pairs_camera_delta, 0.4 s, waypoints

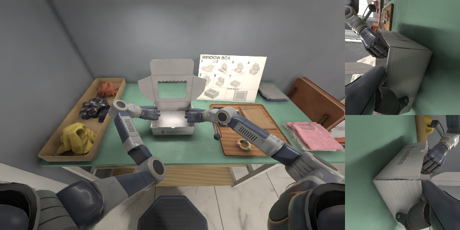R 113 22 713, -3 1 100, -100 4 -3, 1, tips 14 36 124, 18 52 125, 4 52 125, -13 52 121, -29 51 109. L -112 7 719, 10 1 99, -99 -12 10, 1, tips 14 -39 123, 22 -56 124, 5 -53 126, -13 -52 122, -28 -52 109. Base. Head 0 49. Camera 586, 0 -66 -75

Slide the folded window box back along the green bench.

R: position x=+1 y=-1 z=+2 rotation rx=+0.0 ry=-0.2 rz=+0.4 grip=-1 thumb thumb_x=+4 thumb_y=+28 thumb_z=-12 index index_x=+1 index_y=-16 index_z=-7 middle middle_x=+0 middle_y=-7 middle_z=-3 ring ring_x=+0 ring_y=-2 ring_z=-1 little little_x=+0 little_y=-2 little_z=-1 | L: position x=-1 y=+0 z=+2 rotation rx=+0.0 ry=-0.1 rz=-0.1 grip=-1 thumb thumb_x=+2 thumb_y=-23 thumb_z=-10 index index_x=-2 index_y=+12 index_z=-5 middle middle_x=+0 middle_y=+11 middle_z=-5 ring ring_x=+0 ring_y=+4 ring_z=-2 little little_x=+0 little_y=+0 little_z=+0 | base forward=+0 left=+0 turn_left=+0.0
